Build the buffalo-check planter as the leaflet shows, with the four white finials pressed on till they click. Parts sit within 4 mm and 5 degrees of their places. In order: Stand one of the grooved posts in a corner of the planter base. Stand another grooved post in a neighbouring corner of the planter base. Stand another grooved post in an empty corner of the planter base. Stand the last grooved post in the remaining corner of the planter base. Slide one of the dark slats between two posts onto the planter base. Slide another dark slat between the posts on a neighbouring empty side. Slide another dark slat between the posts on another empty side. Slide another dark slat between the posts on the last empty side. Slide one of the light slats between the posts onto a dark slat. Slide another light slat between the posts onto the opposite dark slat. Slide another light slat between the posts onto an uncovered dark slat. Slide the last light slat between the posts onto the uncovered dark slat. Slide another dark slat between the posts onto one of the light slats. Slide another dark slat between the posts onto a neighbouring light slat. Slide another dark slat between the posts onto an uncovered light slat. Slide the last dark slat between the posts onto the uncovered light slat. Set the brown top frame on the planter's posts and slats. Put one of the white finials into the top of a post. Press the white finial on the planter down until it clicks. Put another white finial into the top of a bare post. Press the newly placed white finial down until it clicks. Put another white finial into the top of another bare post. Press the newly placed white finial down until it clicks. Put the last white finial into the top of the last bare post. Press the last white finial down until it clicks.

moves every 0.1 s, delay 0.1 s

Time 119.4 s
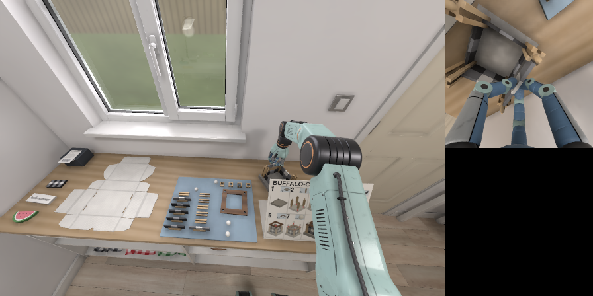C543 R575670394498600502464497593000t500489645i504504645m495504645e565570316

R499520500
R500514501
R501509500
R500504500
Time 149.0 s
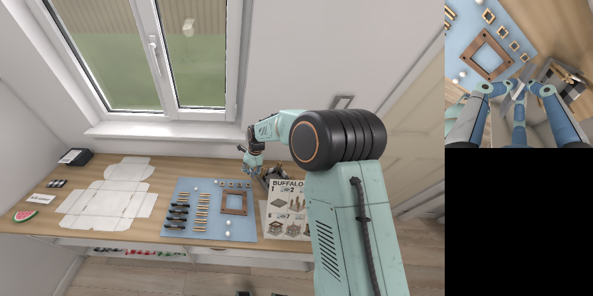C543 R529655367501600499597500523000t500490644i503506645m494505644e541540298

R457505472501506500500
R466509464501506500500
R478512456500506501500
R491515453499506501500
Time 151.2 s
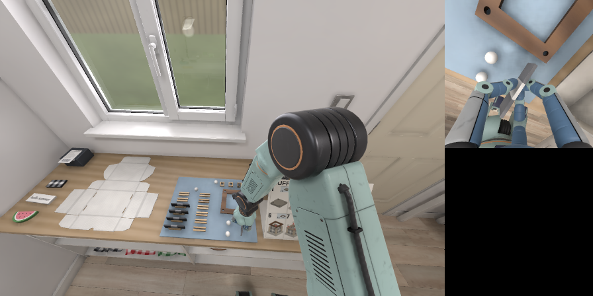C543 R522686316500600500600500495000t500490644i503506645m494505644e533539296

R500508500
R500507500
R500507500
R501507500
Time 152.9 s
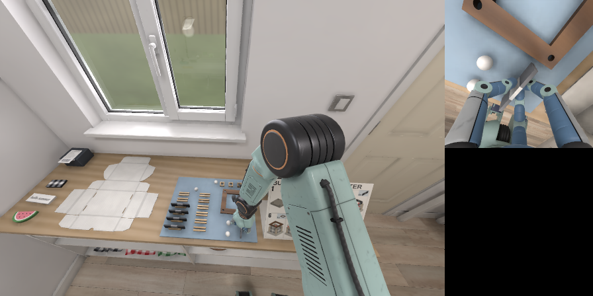C543 R523692316500600500600500495005t500487645i506507646m492507645e532544300

Rt500488501i512504500m491504501
Rt500492502i511503501m491504502
Rt500498501
Rt500501501i503500501m496501501
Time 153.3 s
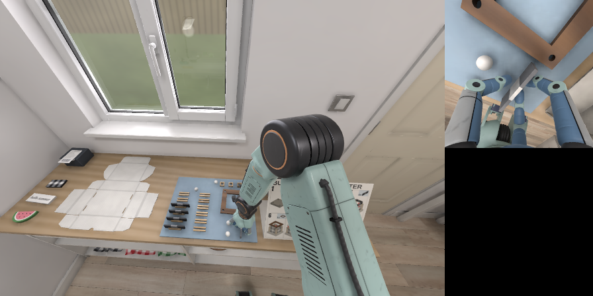C543 R523692316500600500600500495026t500477646i517511646m484510646e532544300

R500500500m496501501
R500499500500501500500i502500501
R500497498500503500500i501500500m497501501
R500496497500505500500m499501500
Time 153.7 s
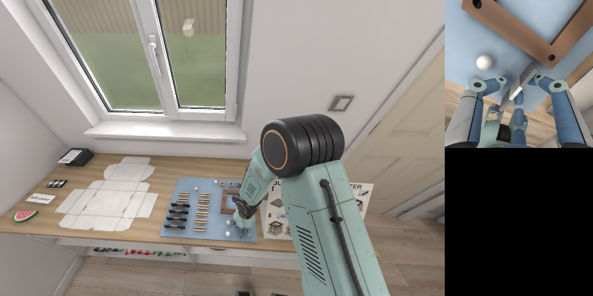C543 R523692316500600500600500494029t500478647i519511647m480511647e532544299

R500495497500506500500
R500496498500505500500m501500500
R500497498500504500500
R500498499
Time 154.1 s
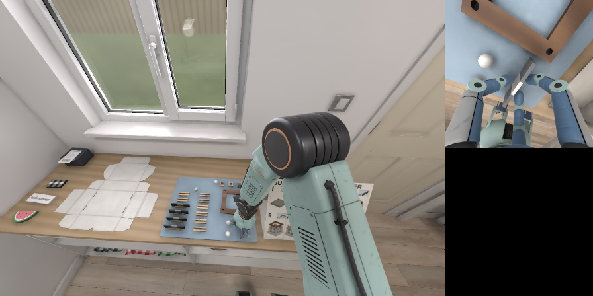C543 R523690315500600500599500486029t500478647i519511646m480512647e533542298

hold
hold
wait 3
Rt500505500i496498500m505497500
hold
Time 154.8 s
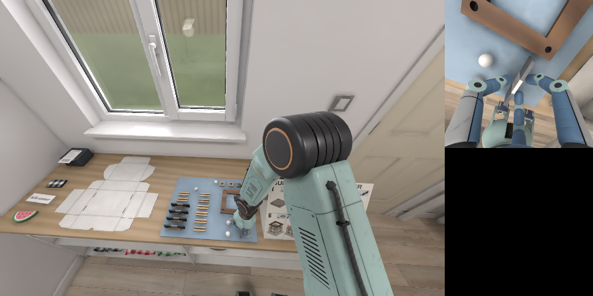C543 R523689315500600500599500485027t500479647i519511646m481511647e533542298

Rt500505500i496498500m505497500
Rt500505500i496498500m505497500
Rt500505500i496498500m505497500
Rt500505500i496497500m505497500
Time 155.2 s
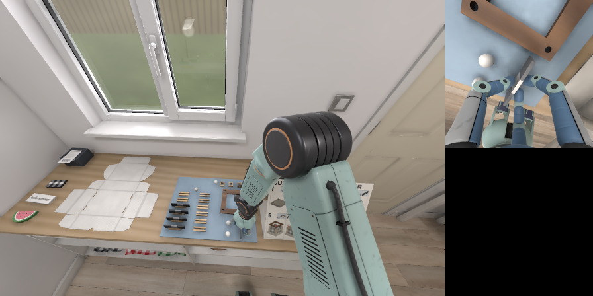C543 R523689315500600500599500485014t500486647i514508647m487507647e533542298

Rt500505500i496497500m505497499
Rt500501500i496497500
Rt500500499i495497499m501499499
Ri495496499
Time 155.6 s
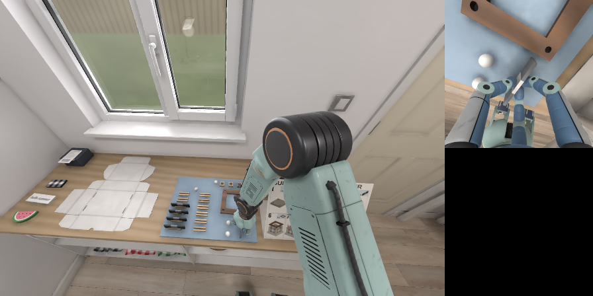C543 R523689315500600500599500485008t500486647i510506647m491506647e533542298

Ri495496499
Rt500509496i492495495m509494495
Rt500524487i476485480m526484480
Rt500535474i465479461m537477461
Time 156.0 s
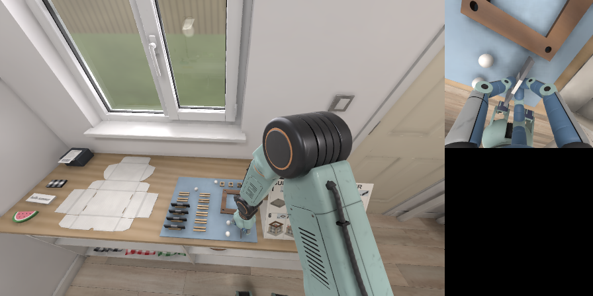C543 R523690315500600500599500485002t500488646i505504646m494505645e533542298

Rt500537470i463477455m538477455
Rt500536471i463477455
hold
Rt500535472
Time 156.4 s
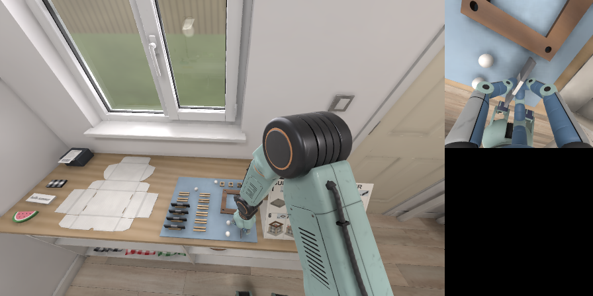C543 R523690315500600500599500485000t500490645i505505645m496505644e533542298

hold
R499494500
R499485501
R496476508500499500500
R490469520500497500500
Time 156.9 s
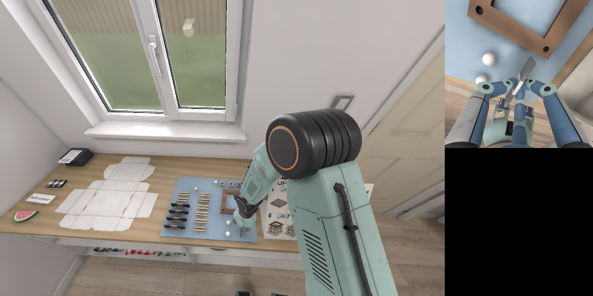C543 R522684316500600500599500485000t500490645i505505645m496505644e534537294

R485469531500495500500
R483472539500493500500
R485476544500492500500
R488478548500492500500
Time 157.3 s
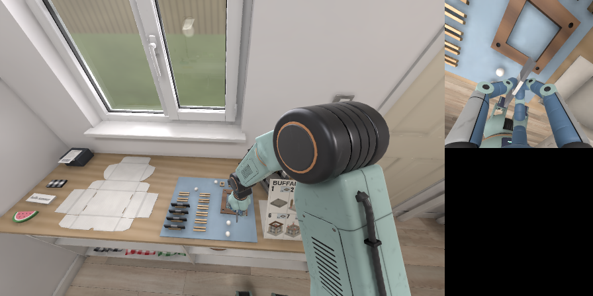C543 R515671332500600500600500495000t500490645i505505645m496505644e534534291

R492480550500492500500
R497482550501492500500
R505483549501493500500
R514485547501493500500
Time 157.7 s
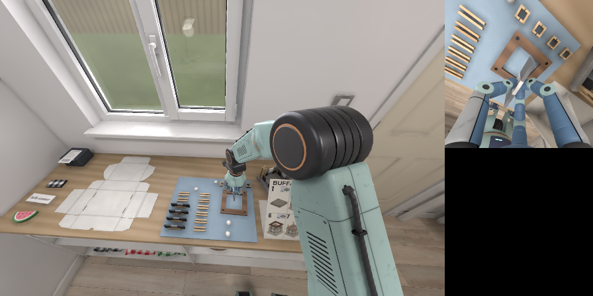C543 R514663353500600500600500507000t500490645i505505645m496505644e535538295

R524486545501492500500
R532488539500492500500
R540490530500492500500
R547492522501493500500
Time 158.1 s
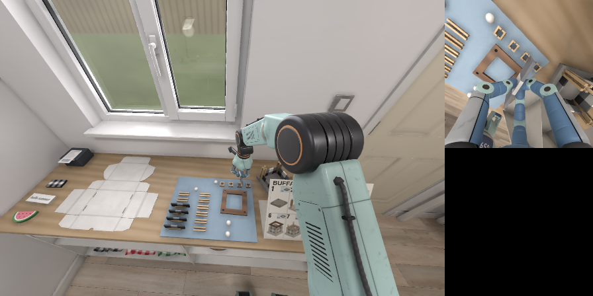C543 R527658370499600500598501518000t500490645i505505645m496505644e541544301

R551494515501493500500
R552496509501492500500
R553497504501492500500
R553498500500492500500
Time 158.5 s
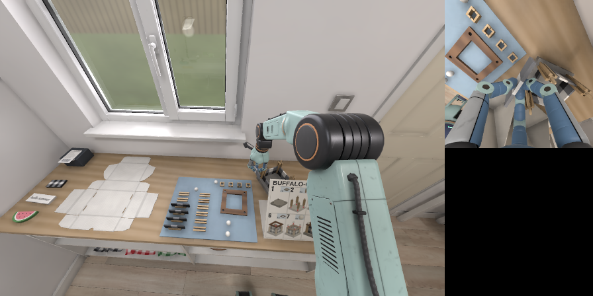C543 R549656375499600501595501530000t500490645i505505645m496505644e552544302

R546501496500494499500
R534503496
R521503497
R509502498
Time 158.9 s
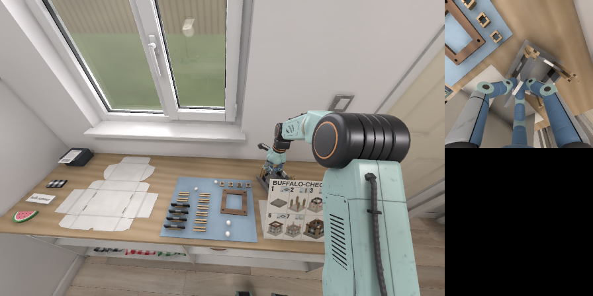C543 R565657374499600501594501535000t500490645i505505645m496505644e559544302

hold
hold
hold
hold
hold
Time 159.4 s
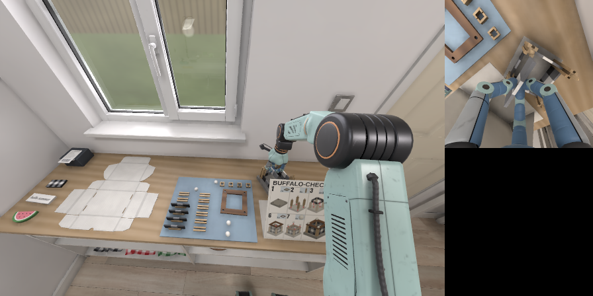C543 R565657373499600501594500535000t500490645i505505645m496505644e559544302

hold
R499506500
R499512500500500499500
R499514500
R500512500
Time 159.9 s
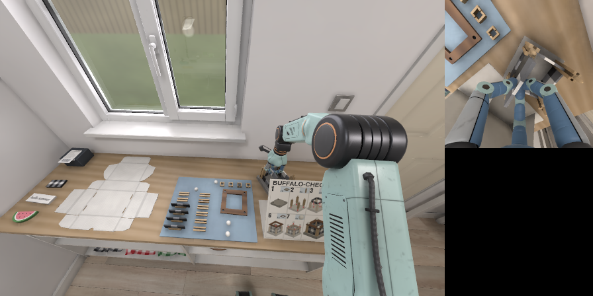C543 R565661373500600501594500535000t500490645i505505645m496505644e558546303

R500510500
R500510500
R500511500
R500513500
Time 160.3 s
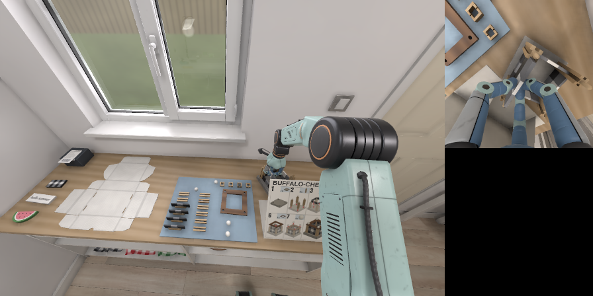C543 R565665373500600501594500535000t500490645i505505645m496505644e559548305

R500519500
R500524500
R500524500
R500520500
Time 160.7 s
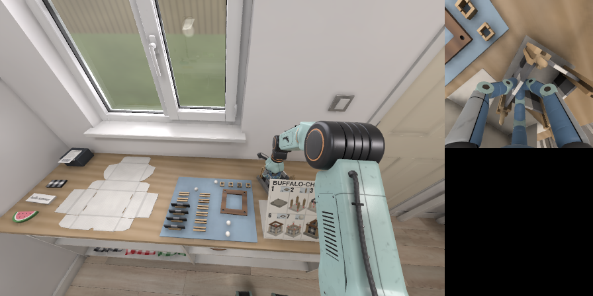C543 R565675373500600501594500535000t500490645i505505645m496505644e559553308

R500513500
R500509500
hold
hold
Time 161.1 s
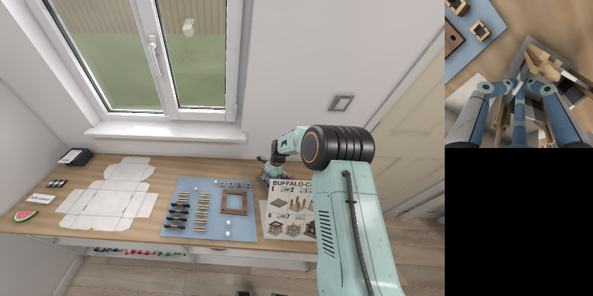C543 R565679373500600501594500535000t500490645i505505645m496505644e559556310

Rt500528481i469480469m530480470
Rt500510495i488492492m512492492
Rt500499500i501500500m499500500
Rt500497500i502502500m498502500
Rt500496500i504502500m496502500
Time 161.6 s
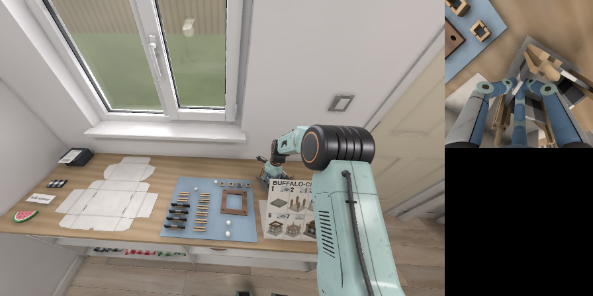C543 R565678373500600501594500535004t500487646i506506646m494506645e559556310

Rt500492500i508504500m492503500
Rt500492500i509503501m491503501
R500500500t500496500
hold
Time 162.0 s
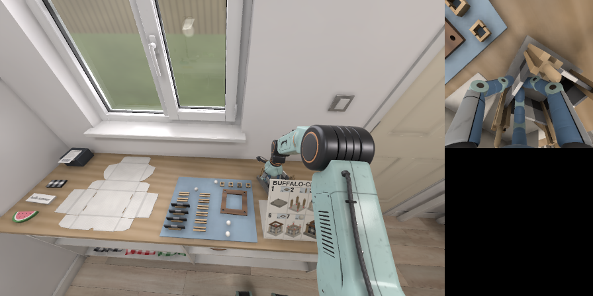C543 R565679373500600501594500535020t500479646i514509646m486509645e559556310

Rm498501501
hold
Ri501500500
Rm499500500
R500498500
R500489500
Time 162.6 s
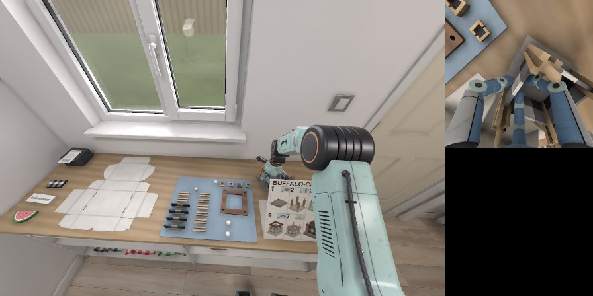C543 R565678373500600501594500535024t500479646i517510646m483510646e559556310

R500478500
R500465500
R498459499
R491463497
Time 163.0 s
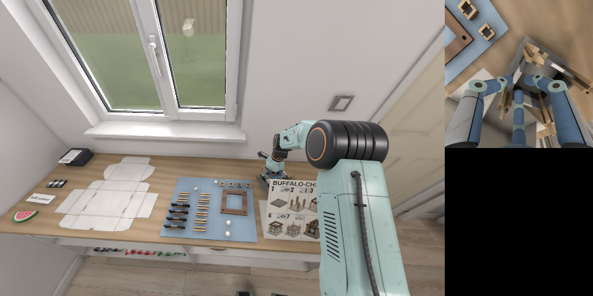C543 R565665373500600501594499535024t500479646i517510647m483510646e559548305

R481474495500498500500
R467484492500492500500
R454492489499487500500
R447498487499485500500
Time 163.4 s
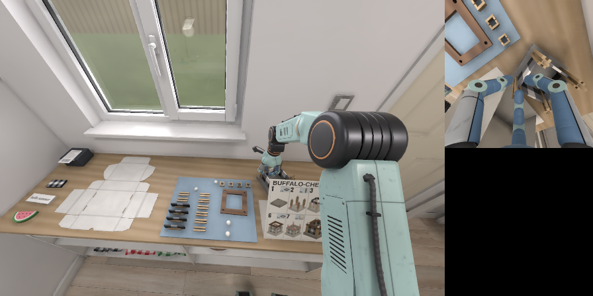C543 R551657370500600501590499544024t500479646i517510647m483510646e552541300

R446502487500485500500
R446505487500484500500
R447506486500484500500
R447508486499485500500
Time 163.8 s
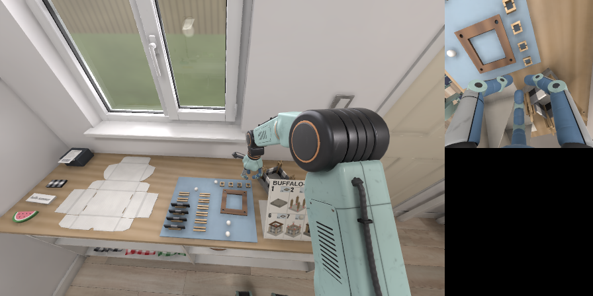C543 R528659364501600501577499564024t500479646i517510647m483510646e541540298

R447509487499485501500
R447510487500485501500
R448510487500485500500
R448511487500484500500
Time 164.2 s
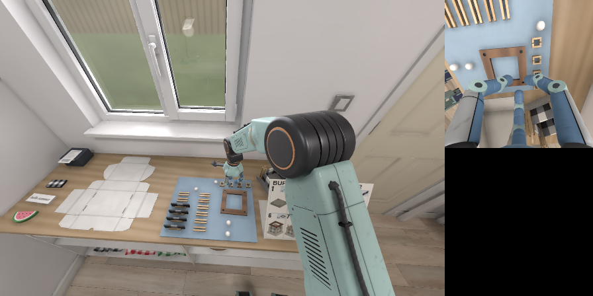C543 R506663358501600501560499580024t500479646i517510647m483510646e530542298

R447511487500484501500
R448511487500485501500
R449512487499485500500
R449513487499485500500
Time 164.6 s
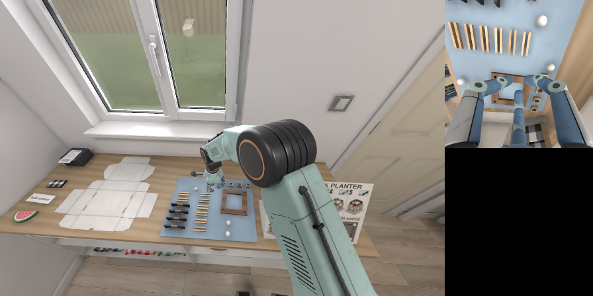C543 R483668352501600500540499592024t500479646i517510647m483510646e518547297

R448513487500485501500
R448514487500485501500
R449514487500485501500
R449515487500485501500
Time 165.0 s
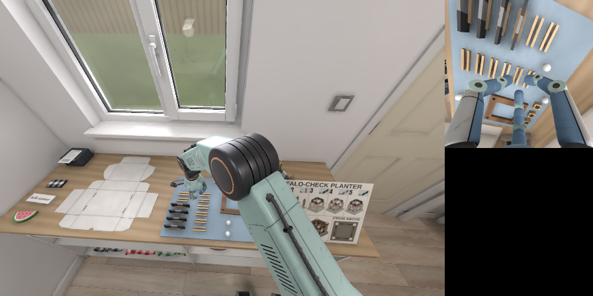C543 R460674347500600500518500598024t500479646i517510647m483510646e505556296

R452515488500487500500
R462514491500492500500
R474512494
R487507497
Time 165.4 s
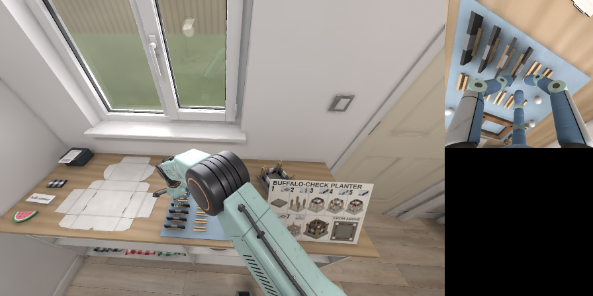C543 R444680343501600500505500600024t500479646i517510647m483510646e495566295

hold
hold
hold
R500500500
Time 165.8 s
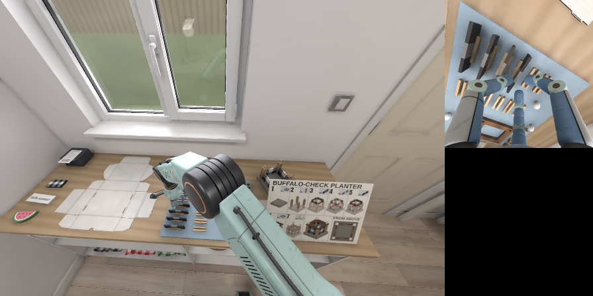C543 R443680342500600500506500600024t500479646i517510647m483510646e495567295

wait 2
R500505500
R500510500
R500515501
R500517501
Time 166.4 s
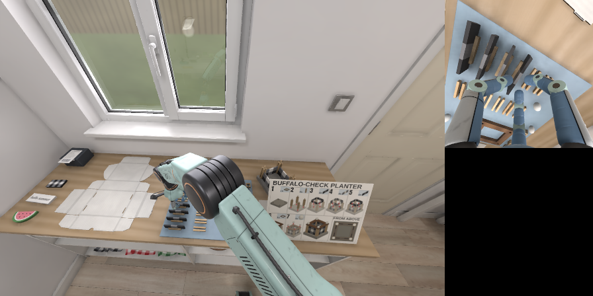C543 R443683342500600500506500600024t500479646i517510647m483510646e494569295

R501516501
R501512500
R500507500
hold
